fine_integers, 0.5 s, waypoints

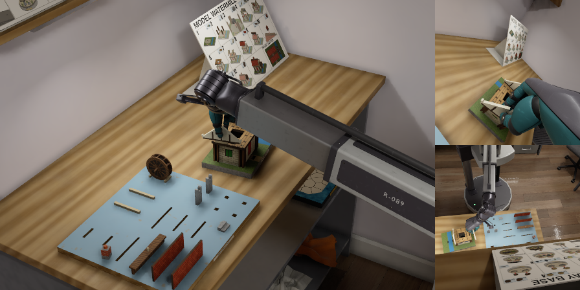R 694 -403 991, 0 -2 -100, -6 -100 2, 1, tips 15 39 122, 23 55 121, 6 55 123, -8 29 64, -16 30 56. Base. Camera 336 1049 1954, 20 -80 -56, -97 -24 -2
69411,-40276,99141,31174,-888,33,109,1468,3888,12156,2261,5507,12121,633,5486,12276,-758,2861,6448,-1649,3048,5628,0,0,0

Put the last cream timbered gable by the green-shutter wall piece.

67969,-43069,98475,31067,-2367,19,0,1595,5422,11536,2206,4904,11942,538,4615,11840,-781,2892,6308,-1577,3062,5789,-14,-17,-1
